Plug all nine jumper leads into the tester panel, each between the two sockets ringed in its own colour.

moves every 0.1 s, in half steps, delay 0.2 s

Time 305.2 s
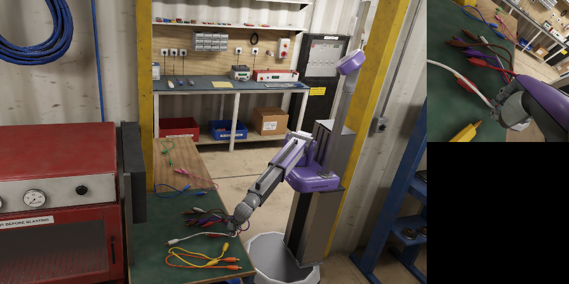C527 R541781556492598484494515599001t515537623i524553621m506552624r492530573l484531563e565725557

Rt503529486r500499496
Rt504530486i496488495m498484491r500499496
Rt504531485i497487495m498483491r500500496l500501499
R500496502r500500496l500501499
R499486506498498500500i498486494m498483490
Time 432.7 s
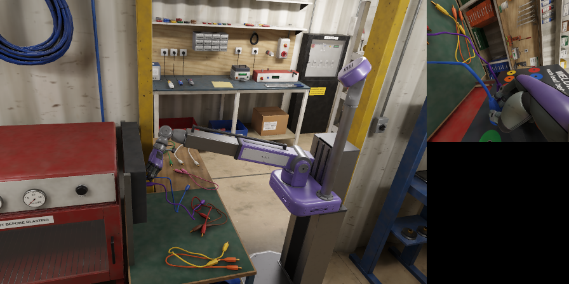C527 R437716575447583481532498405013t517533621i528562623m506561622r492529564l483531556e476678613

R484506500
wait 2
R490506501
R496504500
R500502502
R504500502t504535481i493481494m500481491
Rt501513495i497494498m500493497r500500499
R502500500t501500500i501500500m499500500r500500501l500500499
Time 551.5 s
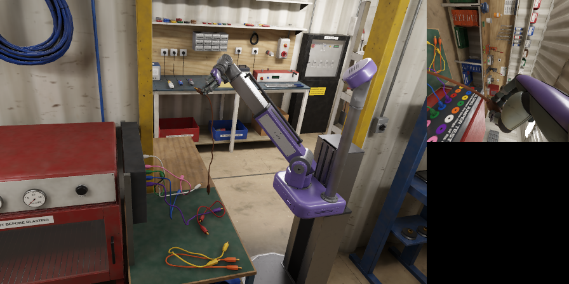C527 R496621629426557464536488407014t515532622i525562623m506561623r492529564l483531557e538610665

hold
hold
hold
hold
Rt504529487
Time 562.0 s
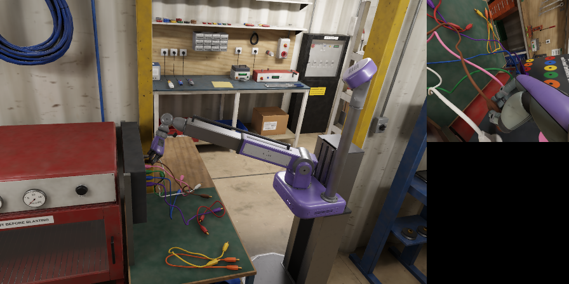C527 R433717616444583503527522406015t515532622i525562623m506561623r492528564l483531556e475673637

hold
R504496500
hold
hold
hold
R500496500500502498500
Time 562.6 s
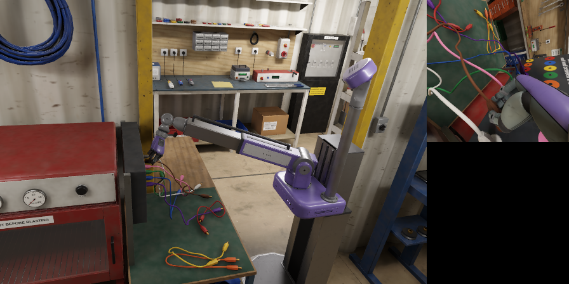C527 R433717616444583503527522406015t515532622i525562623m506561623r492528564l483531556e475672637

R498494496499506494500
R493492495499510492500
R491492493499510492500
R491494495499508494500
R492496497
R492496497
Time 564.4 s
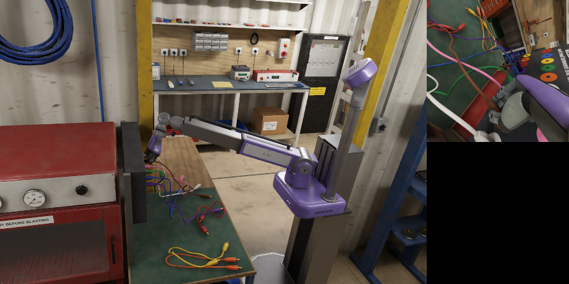C527 R431716614450586506521520404014t515532622i525562623m506561623r492528564l483531556e472671635

R498498500
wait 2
R502500500
hold
R502498502
R504494502t499520492i498490497m499489495
R502494502t500522491i498488497m499488495
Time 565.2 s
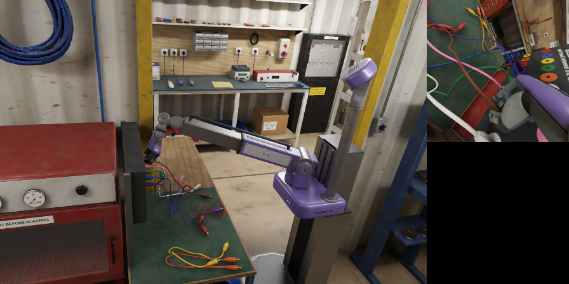C527 R431716614450586506521520404014t515533622i525562623m506561623r492528564l483531556e472671635

R500496500t500519492i498490497m499489495
R498498500
R498498500t500522491i497488497m499488495
Rt501524490i497487497m499486494
Rt501527488i497485496m500485493
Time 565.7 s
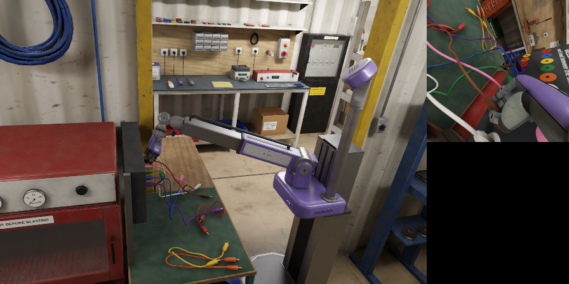C527 R431715614450586506521520404014t515532622i525563623m506561623r492528564l483531556e471670635

R500498502m500485493
R500500504
R500500504
R502502504
hold
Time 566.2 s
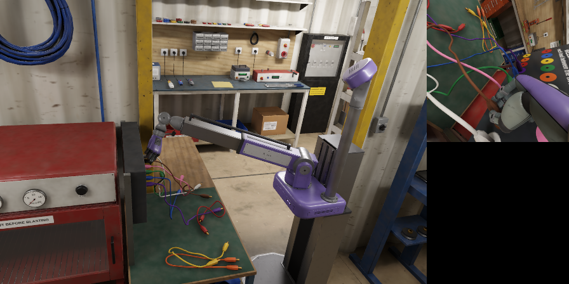C527 R431716614450586506521520404014t514533622i525562623m506561623r492528564l483531556e472671635

R500500500
Rt501520492i498490497m500489495
hold
R498498500t502523490i498488497m500488495
R498496498t502526488i497486496m499486493
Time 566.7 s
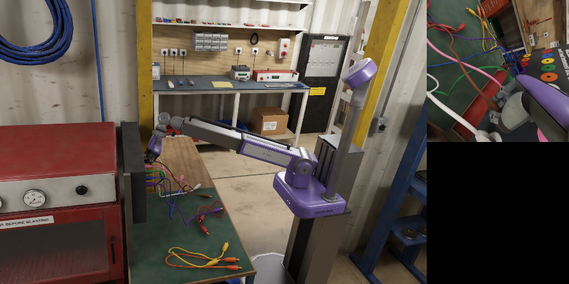C527 R431716614450586506521520404014t514532622i525562623m506561623r492528564l483531556e472671635

Rt502527488i497485496m499485493
R498500500
R500502502t501527488m501487494
R502500500
R502500500
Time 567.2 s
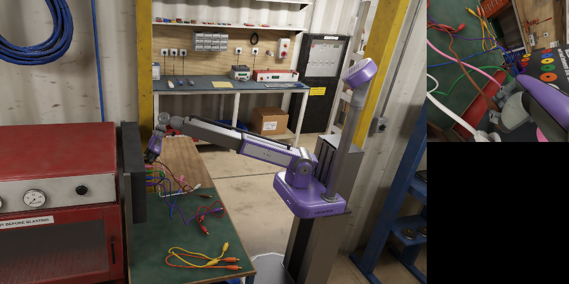C527 R431716614450586506521520404014t515533622i525562623m505560623r492528564l483531556e471671635

R504500498t501524490i497488497m499488495
R506498497t501521491i498490497m499489495
R504496502t501519493i498491498m499490496
R500496504t501519492
R498496504
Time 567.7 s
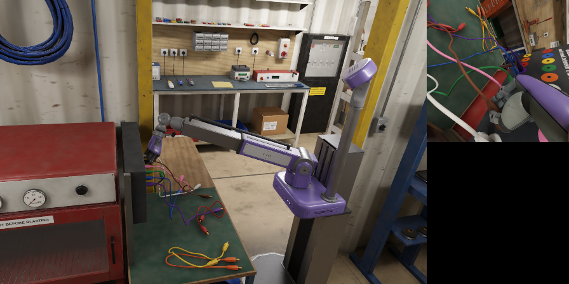C527 R431716614450586506521520404014t514532622i525562623m506561623r492528564l483531556e472671635

R498496500
R498498500
R496498500
R496498500t502522491i497489497m500489495
Rt503525489i497488496m500487494
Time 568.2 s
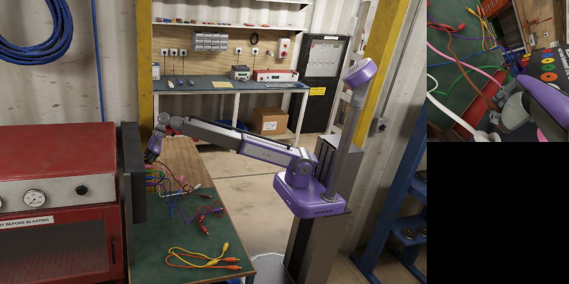C527 R430716614450586506521520404014t514532622i525562623m506561623r492528564l483531556e471671635

R498498500t504528487i497486496m500486493
hold
R498498500500498500500
R496498500t503527488m498485493
hold
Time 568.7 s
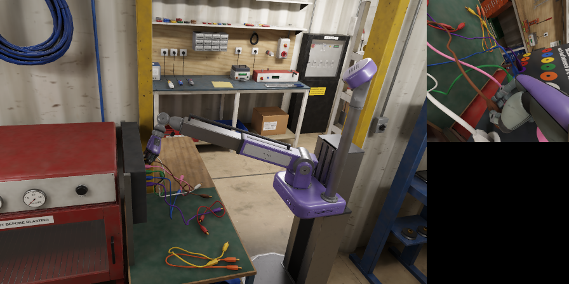C527 R430716614450586506522520404014t515533621i525562623m507561623r492528564l483531556e470671635

R496500500
R496500498m500486494
R494500499500498500500
hold
R494500503500498500500t501526488i496484495m501487494
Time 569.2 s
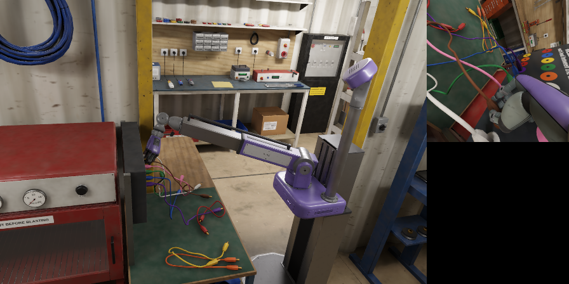C527 R429716613450586506523519405013t515533621i525563623m504561623r492528564l483531556e469671635

R498500502
R498498500500498498500
hold
R496500500
R496500500
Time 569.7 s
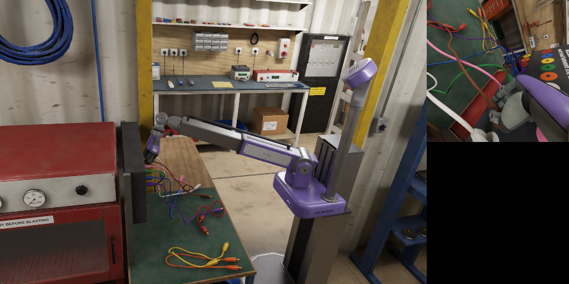C527 R429716613451587505525519405013t515533621i524563623m505561623r492528564l483531556e468671635

hold
R496498498
R496500498500498500500
R496500500
R494500501
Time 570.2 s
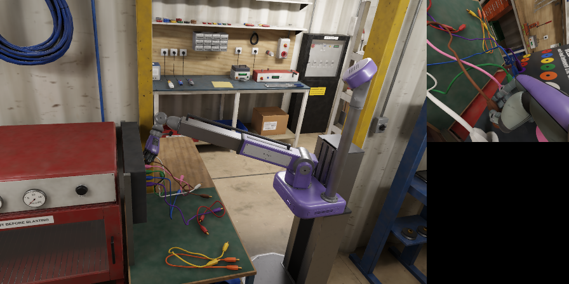C527 R428716613451587505525519405013t515533621i524563623m505561623r492528564l483531556e467671635

hold
R494500499
hold
hold
R496500500t499526488i497483495
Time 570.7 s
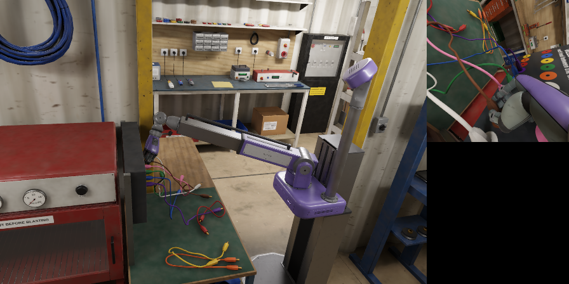C527 R428716613451587504526519405013t516533621i524563623m505560623r492528564l483531556e466671635

hold
hold
R500498500
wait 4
R500500500
R502500500499502508500
R506502497498506518500
R508502497496504524500
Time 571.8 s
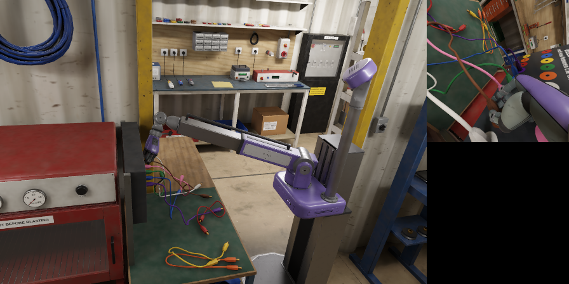C527 R428716613451587504525519405013t515533621i525563623m505560623r492528564l483531556e468671635

R508502497494500525500
R504500500497498512500
R502498498501500494500
R500496498503502488500
R500496498
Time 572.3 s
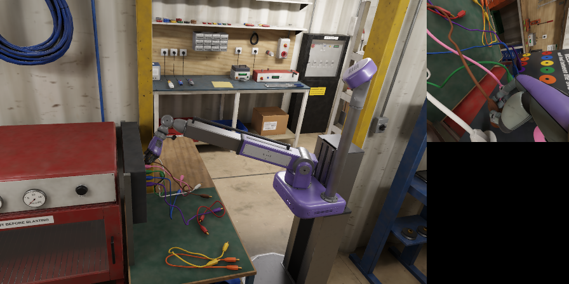C527 R428716613439579503521520404013t514533621i524562623m505560622r492528564l483531556e475674635

hold
hold
R498498498t502531484i497481494m500486493l500500501
R494498499500498500500t505541476i495475491m500480490
R492500499t505542474i495474490m499479489
R490500497t505544472i493473489m499477488
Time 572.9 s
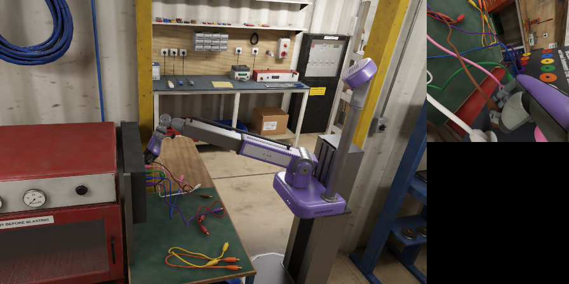C527 R428716613443582505520520404013t514533621i526562623m506560622r492528564l483531556e473673635

R486502497i493473489m501480490
R482502498i495470488
R480504498
R480506496t507544471i495472489m498476486
R478506496
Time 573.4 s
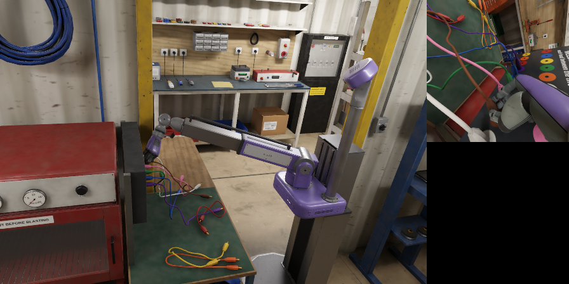C527 R427715613443582504521520404011t516534621i525562623m506558622r492528564l483531556e471672635

R480508498
R480508498
hold
hold
R488508499
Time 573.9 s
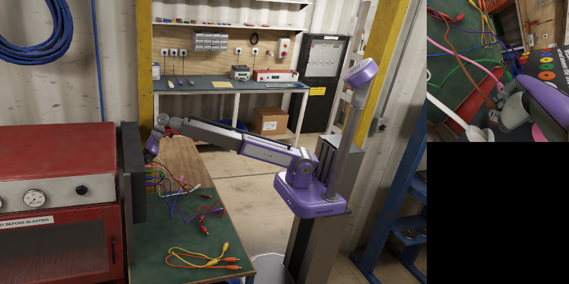C527 R426715612443582504522520404011t517534621i523562623m507558622r492528564l483531556e469672634

R494508501
R502506500
R506504499t504536480i498479493m498482490r500500499
Rt502514495i500493498m500494497
Rt501500500i500501500m500501500r499500500
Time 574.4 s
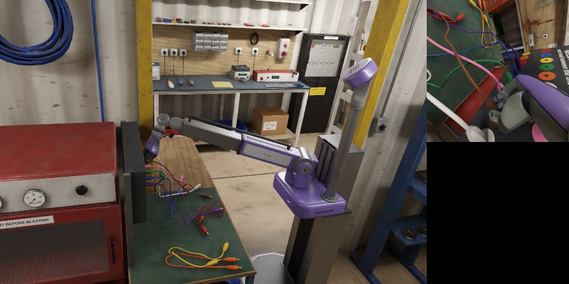C527 R427715612442582504521520404011t516533622i523561623m507558622r492528564l483531556e471672634

R502504500t501500500r499500500
Rt501500499i499501500m499502500r500500499
Rt501501499i499501500r500500499
Rt501499499i499503500m500504500
Rt501496499i500507500m500509500r500500503l500500504
Rt500493500i501509500m500512500r500499505l500500505
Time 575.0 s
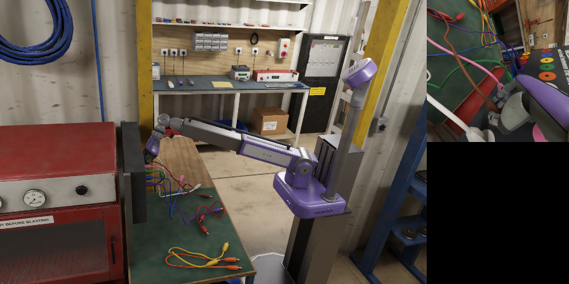C527 R427716612442582504521520404017t516529622i523563623m506560622r492528564l483531556e471672634

Rt500493500i501506500m500508500r500502509l500501510
Rt499497501i501502500r500501506l500500505
Rt499500501m500501501l500500506
R504496500r499501503l500500505
R510488501500502500500t500502500r499501503
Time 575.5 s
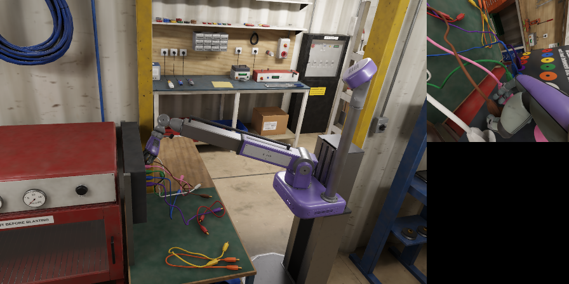C527 R427716612443582504521520404034t516522622i524571623m506570622r492529573l482531564e471673634

R520478502500506500500t500503500m500499500r499502504l500502504
R539470508498518500500t500506500i500496500m500495500
R558470515496534498500m500494500
R569480524494552499500t500505500m500495500
R571494527492564501500t500505500i500496500m500494500
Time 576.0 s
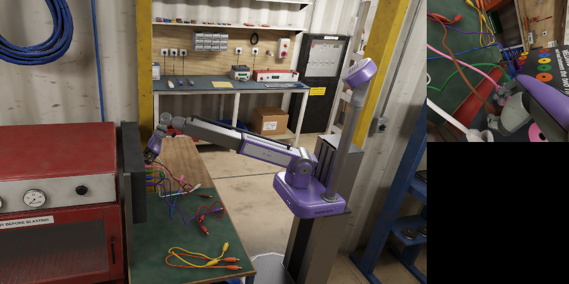C527 R432712613443582508513519403027t515527622i524569623m506568623r491531578l482532570e481669634

R571506527492570501500t500505500i500496500m500494500
R571514525492572503500t500504500i500496500m500495500
R567520524494572503500t500505500i500496500m500494500
R564524522494572503500i500496500m500496500
R560528518494572503500t500504500i500496500
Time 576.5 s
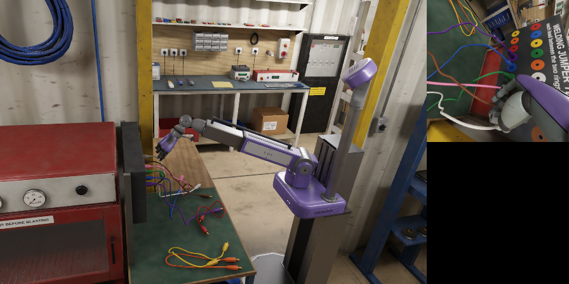C527 R450713621455583533457512410013t515534622i524564623m506560623r491532578l482532570e508673629

R560530518494572505500i500496499
R560534518496572504500t500503499i500499500m500498499
R558536519497572506500t501512495i499494499m499494497r500499497l501499498
R556538519499572506500t499501500i500500501m500501500r500499500l500500501
R556540519499572506500t500499500m500501500
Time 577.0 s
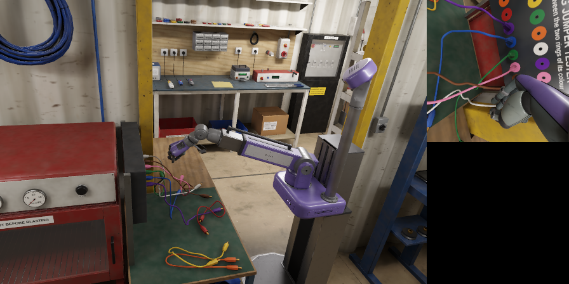C527 R466721626479584549412506452003t516539622i524559622m506556623r491532578l482532570e525682618

R556540519498574504500t499495502i501500500m501503501r500500501
R556542519500574504500i500499500
R556542519503574506500
R556544521503574506500l501500500
R554544521502574504500
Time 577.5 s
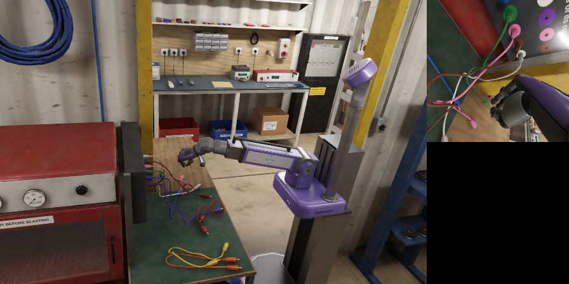C527 R481731631507585552401500514002t515539622i524557622m507556622r491531578l481532570e530691607

R552544521502572504500
R552546521504572504500
R554546521504572504500
R554548521504574502500
R552550521504574502500
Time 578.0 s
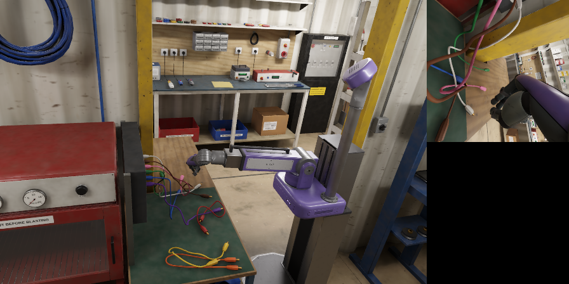C527 R495742636532585541428493569002t515539622i524557622m507556622r491531578l482532570e526702603

R548556519506572501500
R544562516506568501500
R527572511502552502500
R511580505500536502500
R488586499500522498500
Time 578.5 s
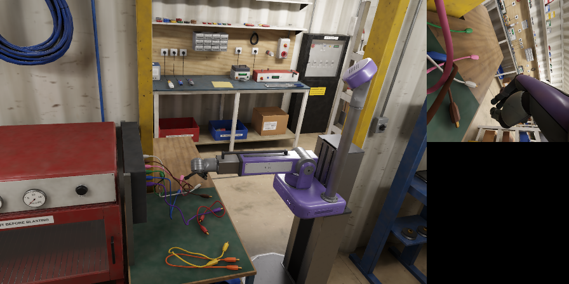C527 R508756640547586520481487597002t515539622i524557622m507556622r491531578l482532570e517715607

R475582494501512494500
R475564494
R484542496500502498500t500498500i500502500m500502500
R494518499t500494500i500505501m500506500
Rt500491500i500509501m500509500
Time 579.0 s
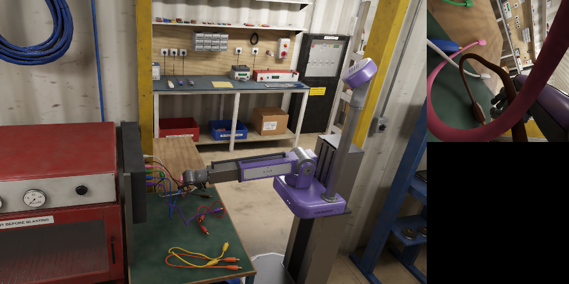C527 R505776639552585514495487599002t515539622i524557622m507556622r491531578l482532570e508731608

Rt500489500i500511501m500511500
Rt500490500i500510500m500510500
Ri500506500
hold
hold
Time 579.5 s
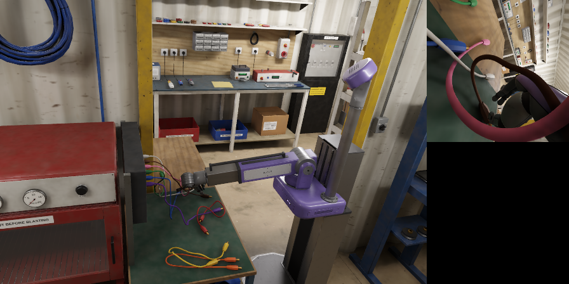C527 R504777639552585514495487599027t515527622i523569623m507569622r491531578l482532570e507732608

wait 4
R500500502
hold
hold
hold
R504506500
R508512497
R510518497
R510522497500498500500
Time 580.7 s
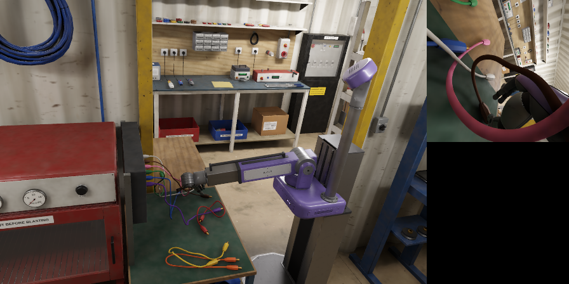C527 R504778639552585514495487599031t515525622i524571623m507571622r491531578l482532570e508733607

R508524499
R506522499
R504516500
R502512500
hold
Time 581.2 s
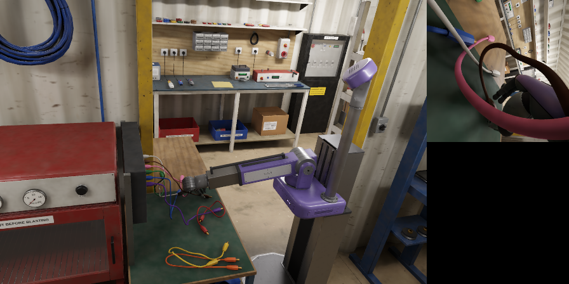C527 R506784638551585514494487599031t515525622i524571623m507571622r491531578l482532570e509738607

R500502502
Rt501501501i500497500m500499501
Rt501505501i500494500m500496501
Rt501505500i500494500m500495500
Rt502506500i500493500m500494500
Rt502506500i500493499m500494500
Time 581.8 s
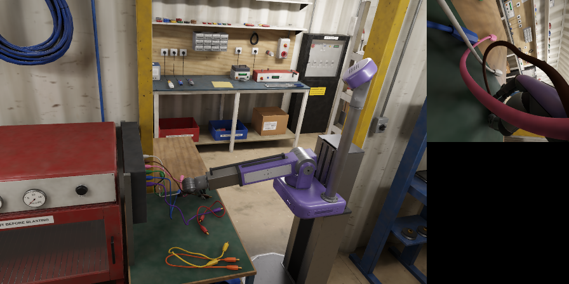C527 R506785638552585514494487599026t513526622i524567623m507569623r491531578l482532570e509738607

Ri500497500m500495500
Rt502500500i500499500m500494500
Rm500494499
Rt503509497i499495499m499497498r500500499
Rt504521493i498490498m499492496r500499496l501500497
